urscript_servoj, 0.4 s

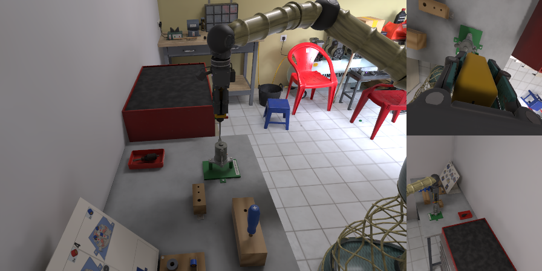R joints 121 22 65 78 -60 -85 32, 849 -58 291, 0 0 -100, 27 -96 0, 42. Torso joints 574. Camera 729 699 695, 20 -79 -57, -98 -22 -4
servoj([2.1135, 0.3919, 1.1261, 1.3550, -1.0403, -1.4853, 0.5587])
rq_move(160)
set_torso([0.574])

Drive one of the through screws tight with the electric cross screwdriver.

servoj([2.1053, 0.3929, 1.1226, 1.3580, -1.0415, -1.4786, 0.5589])
rq_move(183)
